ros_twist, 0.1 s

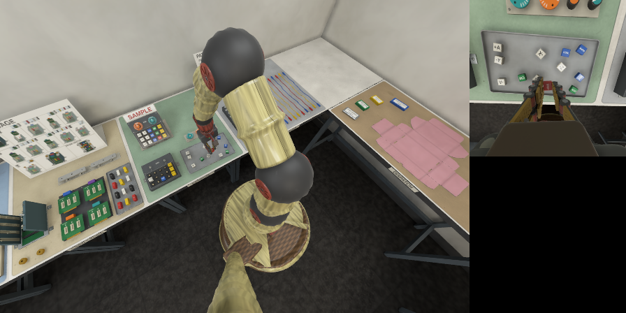R 469 -32 77, 0 -1 -100, -5 -100 1, 19. Camera 25 150 885, 36 -28 -89, -62 -79 0

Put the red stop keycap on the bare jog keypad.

twist: {linear: {x: 0.020, y: 0.251, z: 0.010}, angular: {x: 0.02, y: 0.08, z: 1.36}}
gripper: {position: 0.014}
